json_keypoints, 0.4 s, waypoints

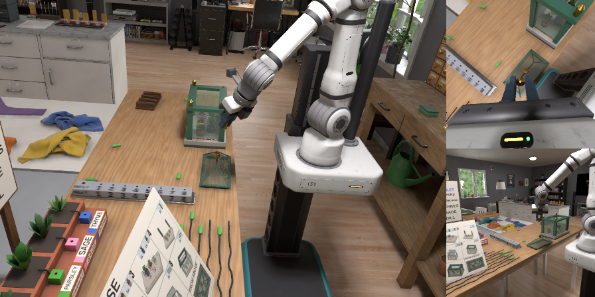R 117 -355 223, -36 -34 -87, -67 74 -1, 17. Base. Camera 1162 -420 733, -86 5 -50, 2 100 8
{"arm": {"points": [160.1, -313.9, 327.3, 129.4, -368.2, 223.2, 104.7, -341.0, 222.7]}, "base": [0.0, 0.0, 0.000]}

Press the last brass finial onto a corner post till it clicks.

{"arm": {"points": [24.0, -335.5, 358.5, -28.3, -368.1, 254.6, -37.1, -341.8, 254.5]}}
